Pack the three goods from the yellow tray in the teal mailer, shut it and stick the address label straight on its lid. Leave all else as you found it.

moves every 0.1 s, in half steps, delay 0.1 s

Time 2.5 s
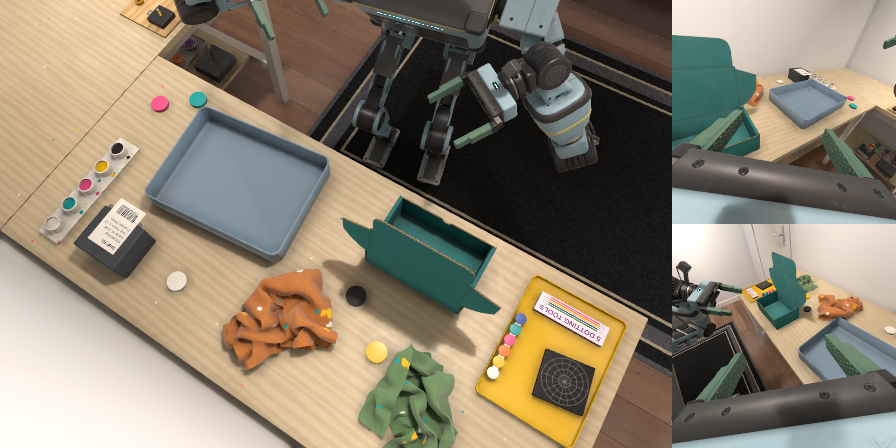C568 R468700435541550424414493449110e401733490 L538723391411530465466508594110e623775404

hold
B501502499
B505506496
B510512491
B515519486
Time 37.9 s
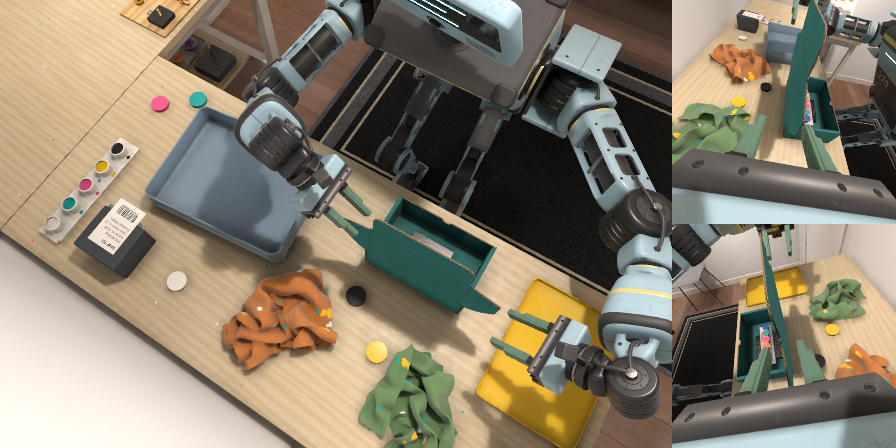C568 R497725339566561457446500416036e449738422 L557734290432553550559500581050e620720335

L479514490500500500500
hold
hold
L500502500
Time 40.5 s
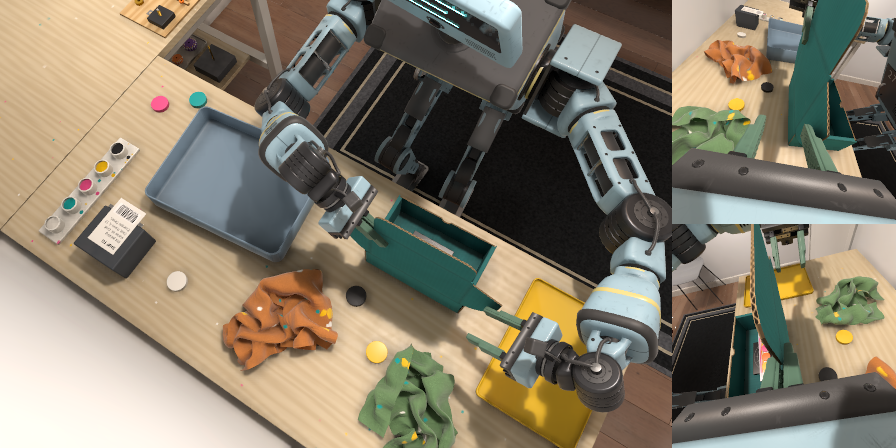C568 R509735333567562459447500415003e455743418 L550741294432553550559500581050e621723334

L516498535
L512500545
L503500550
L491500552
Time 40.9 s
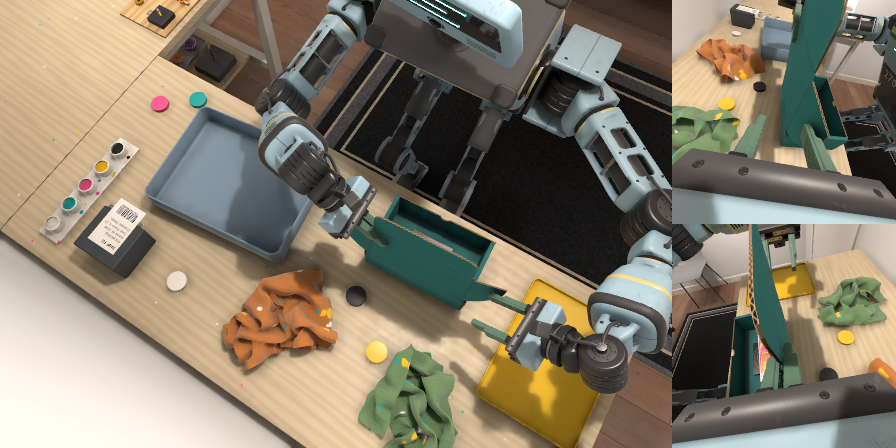C568 R509735334568562460449500414003e455743418 L553741301432553550559500581049e632724336

L480498549
L470498542
L464498534
L465500523
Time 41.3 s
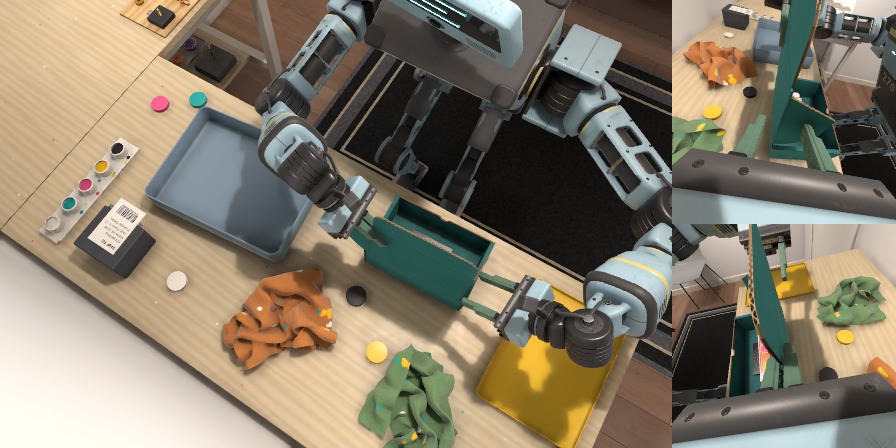C568 R509735334568562460448500414003e455743418 L548741311432553550559500580050e638725338

L469502514
L479502507
L490500503
hold
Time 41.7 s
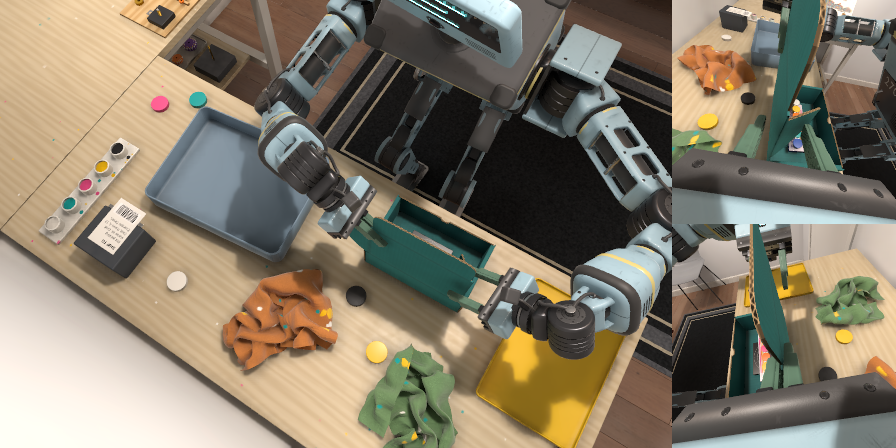C568 R509735334567562459448500415003e455743418 L543741314432553551560500580050e635725338

hold
hold
L495500498500500500460
L488500499500500500460e493492499
L481500498500500500460
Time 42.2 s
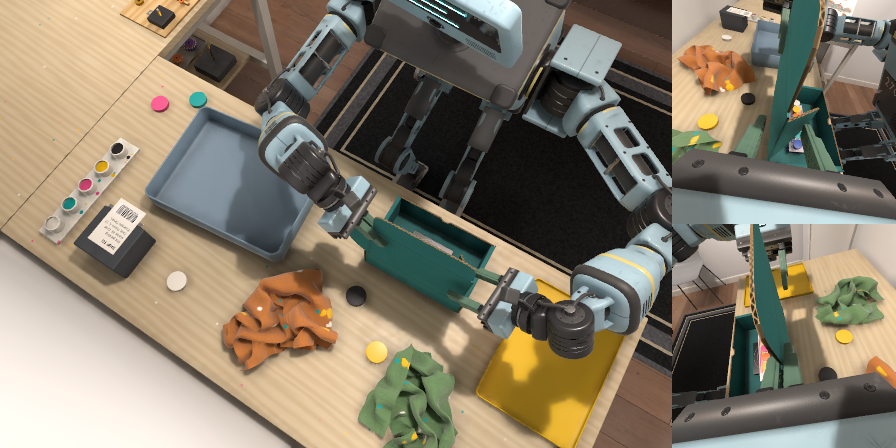C568 R509735333567562459447500415003e455743418 L542741314432553551560500580042e635725337

L480500497500498500472
L484502499
hold
hold
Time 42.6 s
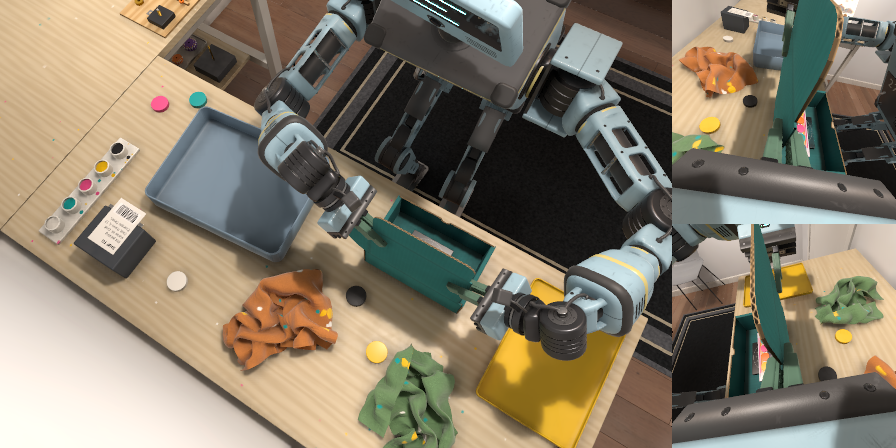C568 R509735333567562458447500415003e455742418 L540741313432553550559500581007e633724337

hold
R504500500500498500510
hold
R504500500
hold
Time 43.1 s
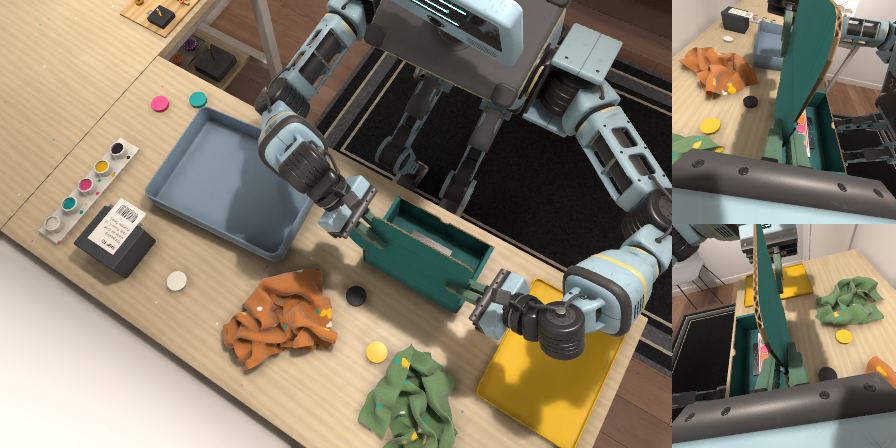C568 R509735334567562459448500415013e455742418 L539741313432553550559500581006e632724337

R491492505
R476480515
R458462524
R442448532
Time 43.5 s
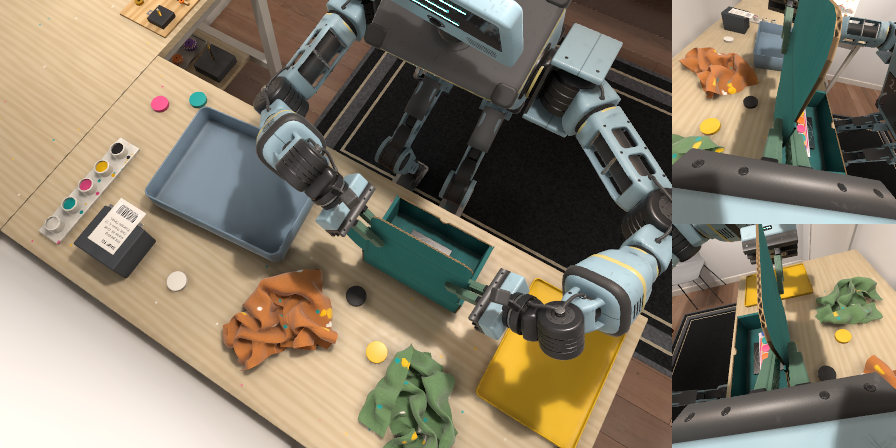C568 R507733335567562459448500415013e454742419 L539741313432553550559500581006e632724337

R436456520
R441480495
R457520482
R472558490
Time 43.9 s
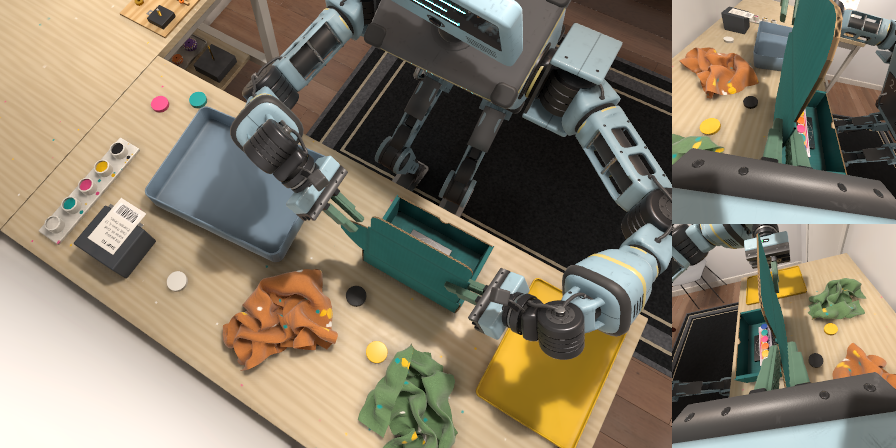C568 R494725338567562459448500415013e449736422 L539741313432553550559500581006e632724337

R487570514
R508556537
R528532546e483550524
R543520541e492536515 L499502498500500500500
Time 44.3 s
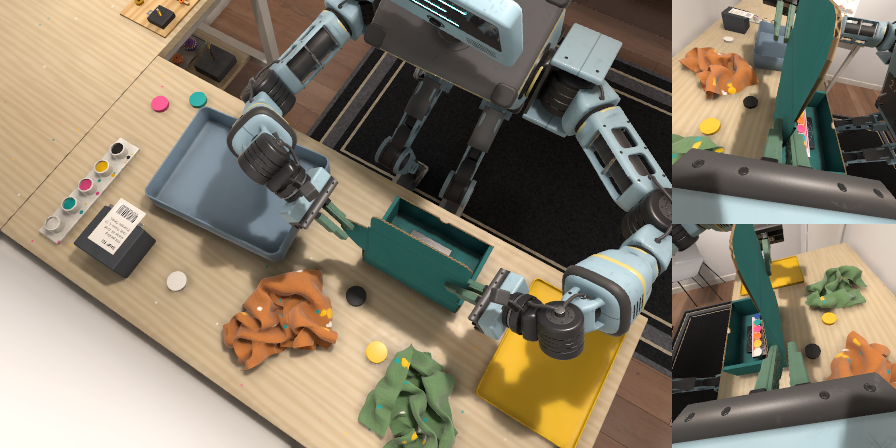C568 R491736340567561458447499415012e446745426 L539741313432553550559500581007e632724337

R555510528e502522504
R563502513 L499500498499498498500
R564504505500500500500 L502502504495496503500
R555508506498502501500 L506502512484496508500
